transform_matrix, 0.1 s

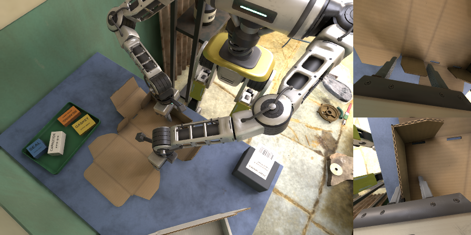R 304 -132 17, -3 21 -98, 100 -1 -3, 34. L 483 -58 40, 0 0 -100, -99 13 0, 78. Base. Camera 648 59 802, -39 -19 -90, -50 87 3
right matrix: 0.015 1.000 -0.026 0.304 0.978 -0.009 0.208 -0.132 0.207 -0.028 -0.978 0.017; gripper: 0.034
left matrix: -0.132 -0.991 -0.004 0.483 -0.991 0.132 0.002 -0.058 -0.001 0.004 -1.000 0.040; gripper: 0.078
base: 0.000 0.000 0.000

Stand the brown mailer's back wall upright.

right matrix: 0.025 0.999 -0.046 0.305 0.978 -0.015 0.207 -0.133 0.206 -0.050 -0.977 0.003
left matrix: -0.137 -0.991 -0.003 0.477 -0.991 0.137 0.003 -0.057 -0.003 0.004 -1.000 0.028
